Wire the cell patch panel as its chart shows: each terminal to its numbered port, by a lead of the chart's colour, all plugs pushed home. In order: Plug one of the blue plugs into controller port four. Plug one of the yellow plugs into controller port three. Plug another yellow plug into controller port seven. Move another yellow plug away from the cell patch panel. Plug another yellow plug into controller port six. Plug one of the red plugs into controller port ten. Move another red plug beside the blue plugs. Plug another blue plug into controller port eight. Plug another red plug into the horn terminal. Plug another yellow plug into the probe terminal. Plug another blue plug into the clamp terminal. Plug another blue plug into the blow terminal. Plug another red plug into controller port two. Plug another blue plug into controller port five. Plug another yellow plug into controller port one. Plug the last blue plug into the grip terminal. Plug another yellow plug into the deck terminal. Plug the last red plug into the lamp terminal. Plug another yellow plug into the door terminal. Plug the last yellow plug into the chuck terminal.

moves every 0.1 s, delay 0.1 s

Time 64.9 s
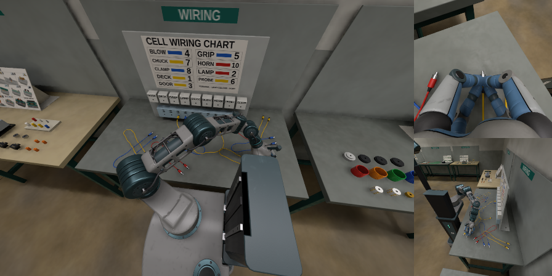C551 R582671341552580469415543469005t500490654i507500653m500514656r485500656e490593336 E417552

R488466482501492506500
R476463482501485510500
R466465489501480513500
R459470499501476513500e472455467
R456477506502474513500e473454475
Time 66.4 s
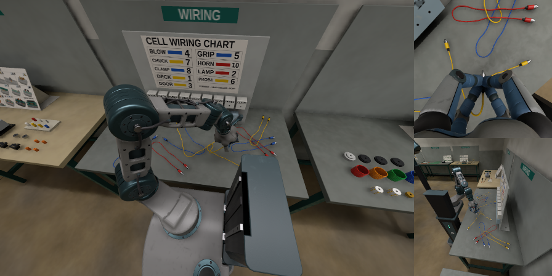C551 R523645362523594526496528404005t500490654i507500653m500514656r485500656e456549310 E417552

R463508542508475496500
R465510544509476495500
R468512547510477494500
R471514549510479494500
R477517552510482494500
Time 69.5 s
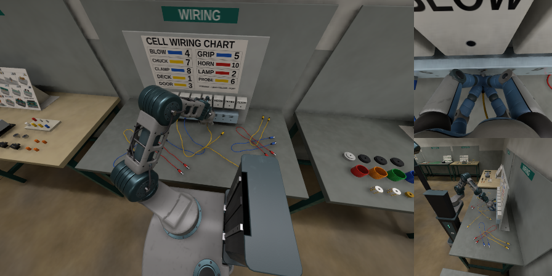C551 R499660422510579561561544434005t500490654i507500653m500514656r485500656e464563334 E417552

hold
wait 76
R500499502501500500500
R500500499500500500500t500515490i477500483m500469478
Rt500510494i485500489m500476485r524500485
Rt500498500i500500499m500492495r508500495
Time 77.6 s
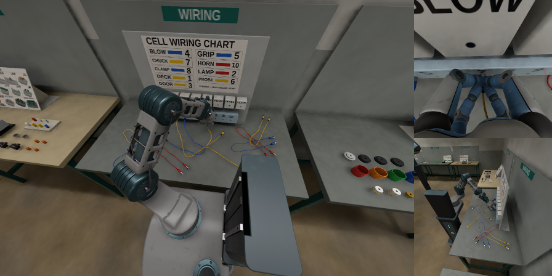C551 R499660421510579561561544434005t500490654i507500653m500514656r485500656e463563334 E417552

Rt500491503i512500504m500505500r496500500
Rt500491503i512500504m500506501r494500501
Rm500507502r494500502
R500500498t500493502i508500502m500509502r492500502
R499494495t500494501m500506501r492500501
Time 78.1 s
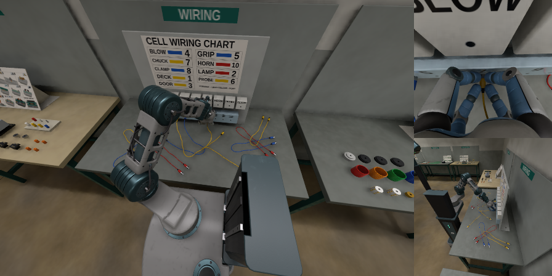C551 R499660421510579561561544434019t500481656i518500656m500519657r481500657e464563334 E417552

R498487490t500493501i505500500r495500500
R498483485499501500500t500497500r499500500
R500481481497502502500t500499500i501500500r501500500
R505477473493507505500t500501500m500499500
R511477465488512508500t500506500i495500501m500494500r506500500
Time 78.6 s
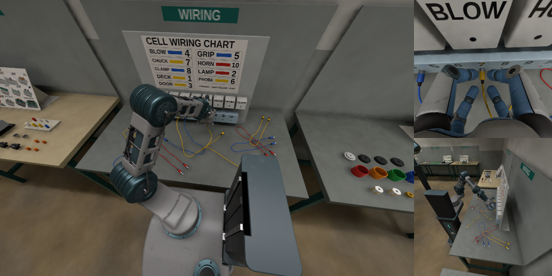C551 R498653415510580560560543432032t500474658i524500657m500525658r474500658e461559328 E417552

R517484467484516509500t500511500i490500500r511500500
R521496475481519510500t500506500i495500500m500494500r506500500
R522508483480520509500t500505500i494500500m500494500r506500500
R522517487481520508500t500504498i494500497m500493497r506500497
R520524491483518505500t500511494i484500491m500484491r516500491e517517529
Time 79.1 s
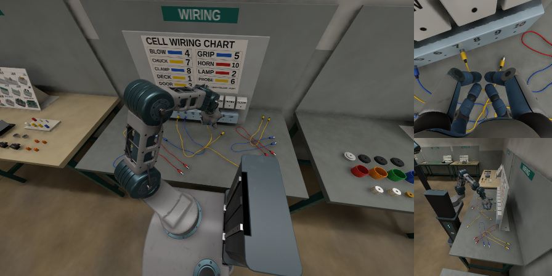C551 R507649400510594533531529409016t500483658i517500658m500518658r483500658e461555327 E417552

R516528495486515503500t500504498i494500497m500493497r506500497e515520528
R509526497491510502500t500507496i489500494m500488494r512500494
R504520499496505500500t500513493i480500488m500479488r520500488
R502512499t500515491i477500485m500476484r524500484
R500504500499500500500t500513493i479500487m500478486r521500486
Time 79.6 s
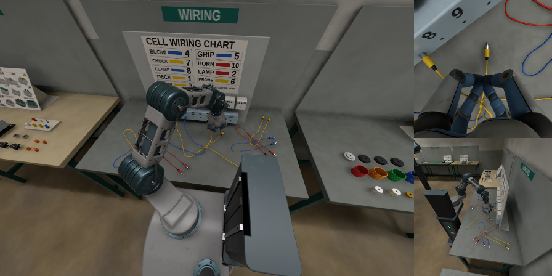C551 R513661396509599511508510401002t500489655i510500654m500510655r491500655e468563339 E417552

Rt500512493i481500488m500480487r519500487
R500499500500500500500t500511494i483500490m500482489r517500489
Rt500509495i485500490m500483490r516500490
R503499502502500498500i486500491m500485491r514500491
R509499507505500495500t500508496i487500492m500486492r514500492
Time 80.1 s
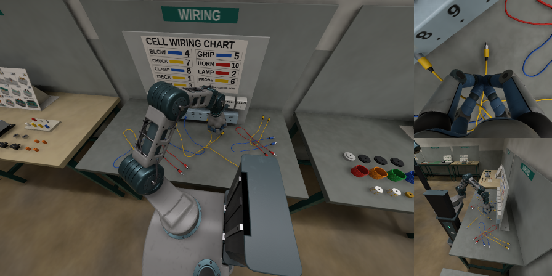C551 R513662396509599510508510401002t500489655i509500654m500510655r491500654e468564339 E417552

R515503513509501492500i487500493r513500493
R520510518512501490500t500507496i488500493m500487492
R521518518513501489500t500506497i490500494m500489494r511500494
R518524515511500490500t500499499i499500498m500498498r501500498
R512524509508500493500t500490502i511500502m500510502r489500502
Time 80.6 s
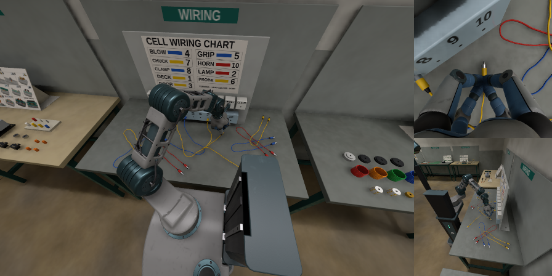C551 R522666404523594525509524403002t500489655i510500655m500511655r490500655e469566339 E417552

R506519504t500487502i514500503m500513502r486500502
R501514501t500493502i509500503m500508502r491500502
R499511500
R500507500
R500503500t500501500
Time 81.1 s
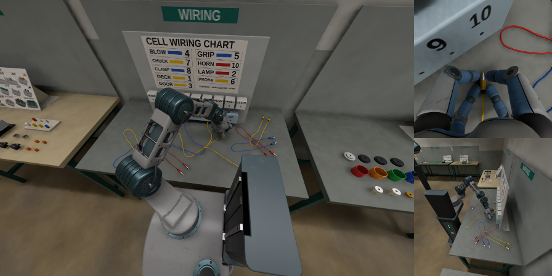C551 R525675406528591532511530405024t500478657i522500658m500521657r479500657e471571342 E417552

hold
Rt500505500i494500500m500495500r504500500
R500501500
Rt500505500i494500500m500495500r504500500
Rt500505500i495500500m500494500r499500500
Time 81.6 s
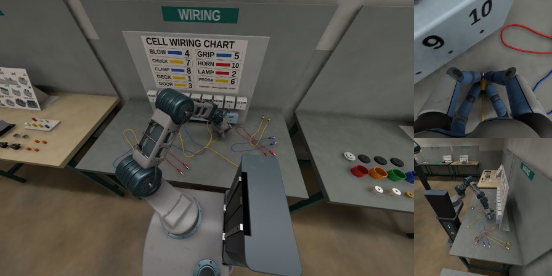C551 R525676406528591532511530405017t500482657i518500658m500519658r480500657e471571342 E417552

Rt500504498i492500496m500491496r508500496
Rt500511493i482500488m500480488r520500489
Rt500516489i473500481m500470479r531500481
Rt500516489i474500480m500469477r533500478
Ri475500482m500471479
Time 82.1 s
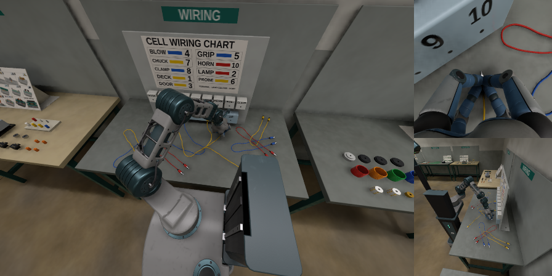C551 R525676406528591532511530405004t500490654i508500654m500513656r484500656e472571342 E417552

hold
Ri476500482
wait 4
R500496500
R500490500
R500482500
R500478498500501500500
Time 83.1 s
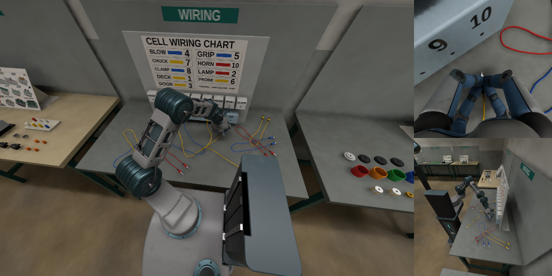C551 R525673406528591532511530405004t500490654i508500653m500513656r484500656e471570342 E417552

R501479490500504500500
R501483479500508501500
R501486466499511501500
R501490456499514501500
R500494451499515501500
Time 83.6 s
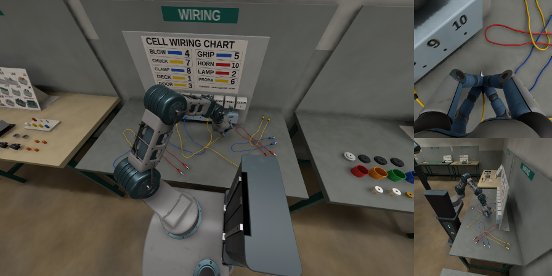C551 R525664396531591528499530405004t500490654i508500653m500513656r484500656e467564335 E417552

R501496450499516501500
R501498450499516501500
R501500450499515501500
R501502450499515500500
R501504449499515500500
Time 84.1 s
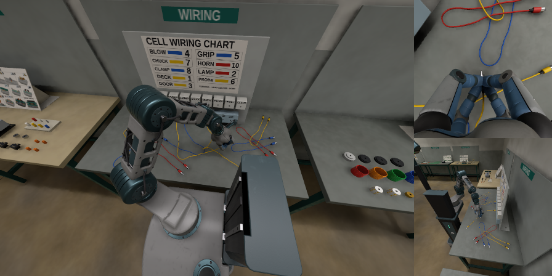C551 R526663369536591518472529409004t500490654i508500653m500513656r484500656e462557322 E417552

R501507450499515500500
R501509451499515499500
R501513453500515499500
R501517457500514499500e506498497
R501520467500511499500e512500505
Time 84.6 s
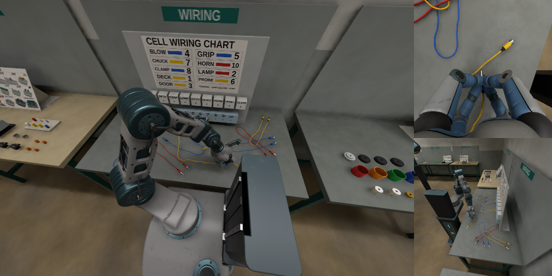C551 R526668344541591508449530419004t500490654i508500653m500513656r484500656e460554314 E417552

R501521479500508499500
R500516489
R500510495499502500500
R500505499
hold
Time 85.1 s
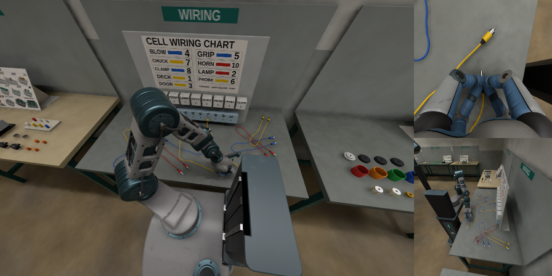C551 R527676335542591503441530425004t500490654i508500653m500513656r484500656e466555316 E417552

hold
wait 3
Rt500512492i480500485m500474482r527500482
R499498500t500501498i494500495m500488492r513500492
R497492500t500491503i510500503m500504500r498500500
R492485499t500487504i515500504m500510501r492500502
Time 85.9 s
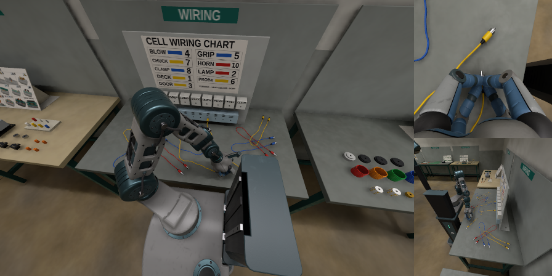C551 R526676335542591503441530425005t500490653i508500653m500514656r484500656e466555316 E417552

R482479498500500502500t500488503i514500504m500512502r490500502
R472478497500501504500m500509502r492500502
R468483498500501505500i504500501m500503501r497500501
R468489498499500505500
R475496498499500504500
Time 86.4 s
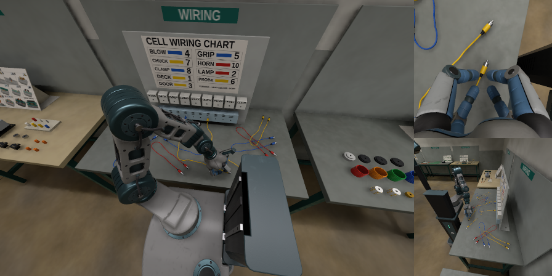C551 R516667335539592503440528425030t500475657i523500657m500525658r475500658e454550309 E417552

R484501498500500503500
R492502499
hold
hold
hold
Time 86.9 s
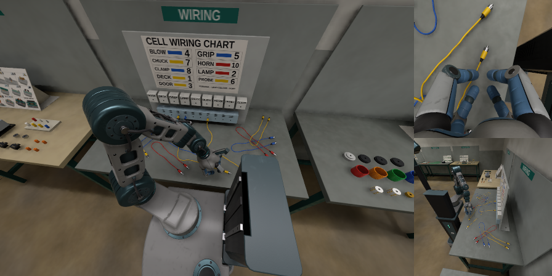C551 R508666334535594503439525425030t500475657i524500658m500525658r475500658e449548306 E417552

hold
R500489500
R500479500
R500483500
R500494500
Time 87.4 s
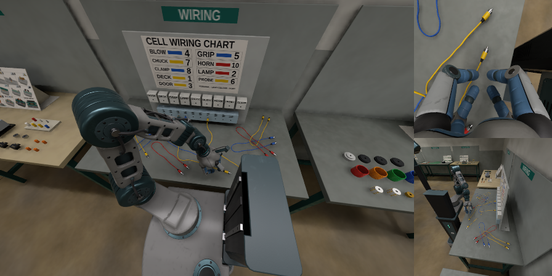C551 R508661334535594503439525425030t500475657i524500658m500525658r475500658e446547304 E417552

hold
hold
hold
B496500500
B483500500
B468500500
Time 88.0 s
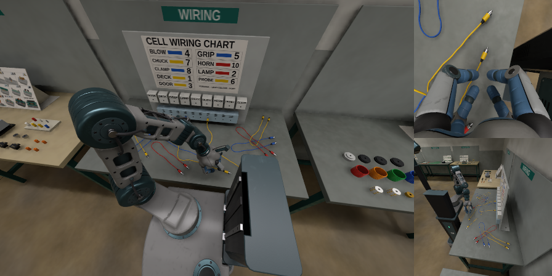C551 R508660334535594503439525425030t500475657i524500658m500525658r475500658e446547303 E417552

B458500499
B459500499
B469500499
B485500499
hold
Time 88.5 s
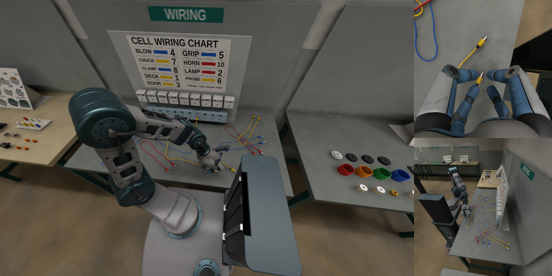C551 R508660334534594503439525425030t500475657i524500658m500525658r475500658e444547303 E417552

hold
hold
hold
R506498507500496500500 B500500500
R512496515500491501500
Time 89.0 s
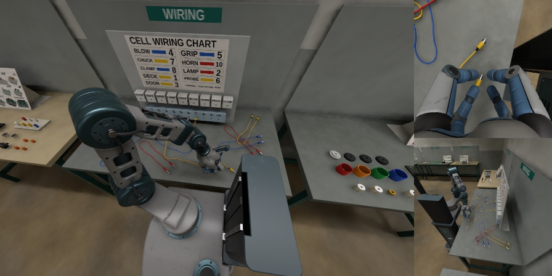C551 R508660334535594503439525425030t500475657i524500658m500525658r475500658e445547303 E417552

R521497524499486502500
R527498530499484502500
R532499536500481501500
R534499538500480500500
R535500539501479500500
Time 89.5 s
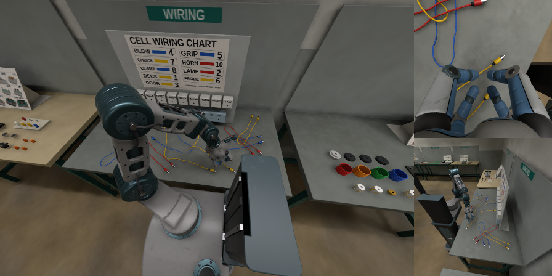C551 R519659347531595510458523412030t500475657i524500658m500525658r475500658e454549311 E417552

R535501540501479500500
R536502540501479500500
R534503539502479499500
R529505533502482498500
R522505525502486498500
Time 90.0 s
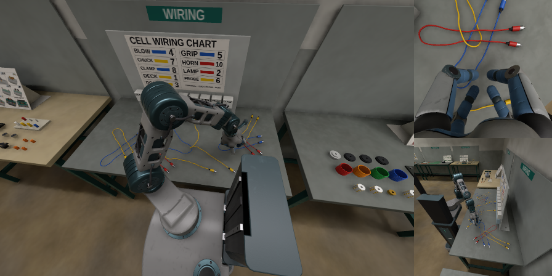C551 R537660368524595520494523403030t500475657i524500658m500525658r475500658e472555323 E417552

R512503514501492499500
hold
hold
R499500500501500500500
hold
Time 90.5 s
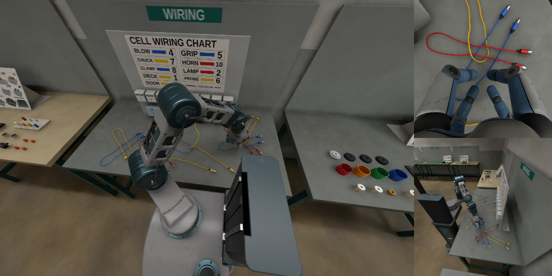C551 R543661374523594524507524403030t500475657i524500658m500525658r475500658e478559327 E417552

hold
R503491504500499500500
R506482511500498500500
R513478523500496500500
R520480534500494500500t500505501i495500500m500494500r506500500
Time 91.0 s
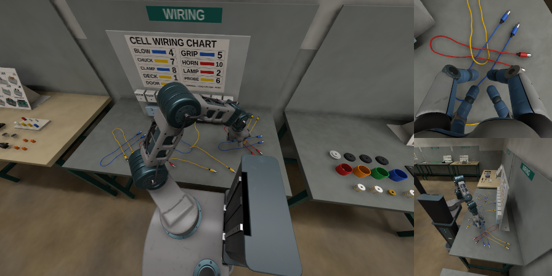C551 R545658377522594525508524403030t500475657i524500658m500525658r475500658e478558327 E417552

R526484543500492500500t500510501
R528487548500491500500t500505500i495500500m500494500r506500500
R529492550500491500500t500505500i495500500m500494500r506500500
R530496551501491500500t500503498i497500498m500496498r504500498
R530501551501491500500t500511495i486500493m500486493r514500493
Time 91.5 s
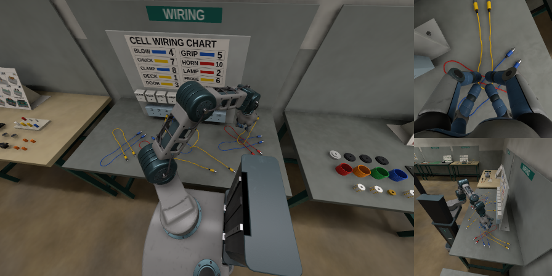C551 R557650399518594527522523405016t500483658i518500658m500518658r482500658e491564340 E417552

R529506551501492499500t500504498i494500497m500494497r506500497
R528513550502492499500t500508496i487500493m500486493r514500493
R527519547502492499500t500513492i479500487m500478486r522500486
R523526537502493499500t500515491i477500485m500477485r524500484
R515529527502495500500t500513492i480500487m500479486r521500486
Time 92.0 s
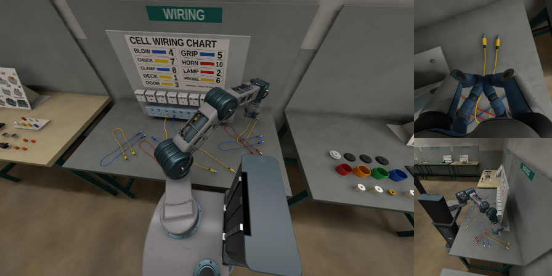C551 R572654424514594530535523409001t500490654i510500654m500510654r490500655e512580356 E417552

R508526515502497500500t500511493i481500488m500481487r520500487
R504520507t500511494i482500489m500482488r519500488
R501511502501499499500t500510494i483500489m500482488
Ri483500490m500483489r518500489
Ri484500490
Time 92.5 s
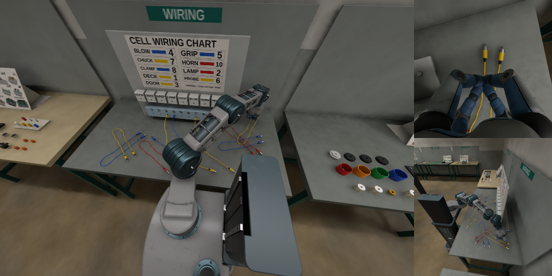C551 R577666432512594532540524412000t500490654i510500654m500509654r490500655e520590361 E417552

Rt500510495m500483490
Rt500509495m500484490r517500490
R502499503502501499500i484500491
R506496510506501497500t500495503i504500504m500505503r495500503e499505500
R510498519511501496500t500499500i499500500m500498499r502500499
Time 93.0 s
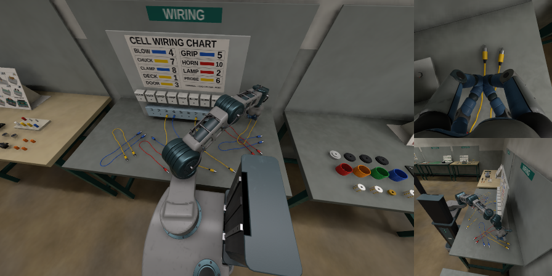C551 R577665433514593534540526412001t500490655i510500654m500510655r490500655e519590361 E417552

R513504526515501494500t500506497i490500494m500489494r511500494
R514511527515501494500t500506496i491500494m500490494r510500494
R512519523513501494500t500498500i500500499m500499499r501500499
R508521515510500496500t500489502i510500502m500510502r490500502
R503518507t500487502i513500502m500513502r487500502
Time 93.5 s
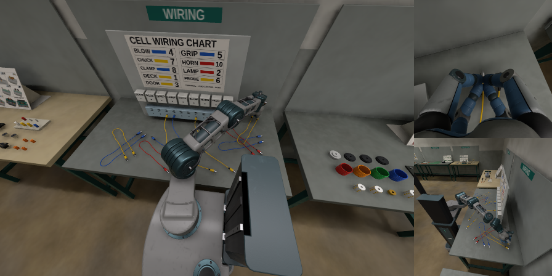C551 R584670446523582553542541419005t500487655i512500655m500512655r488500656e521597361 E417552

R501513501502500499500t500495502i506500502m500507502r493500502
R500510500
R499508500
hold
hold
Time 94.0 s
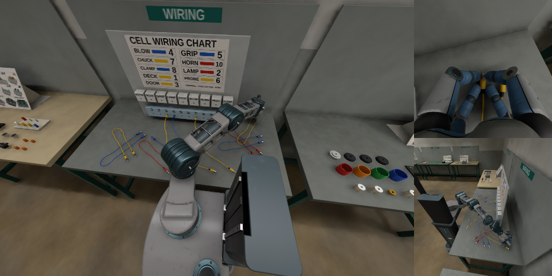C551 R584676447524580555543543420021t500480658i520500657m500520657r480500658e521601361 E417552

hold
Rt500505500i495500500
R500501500
Rt500506500i495500500
Rt500502498i497500498m500496498r504500498
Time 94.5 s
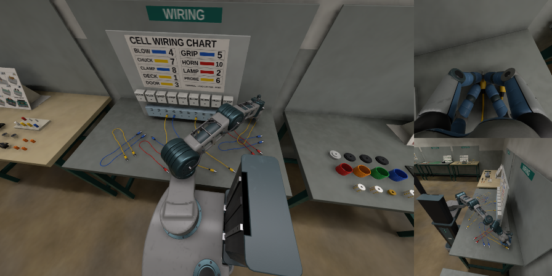C551 R584676447524580555543543420016t500484658i516500657m500520657r480500658e521601362 E417552

Rt500508495i488500493m500486493r515500493
Rt500515490i477500485m500474485r526500485
Rt500518488i472500480m500468479r533500478
Rm500469479
Ri476500482m500471480
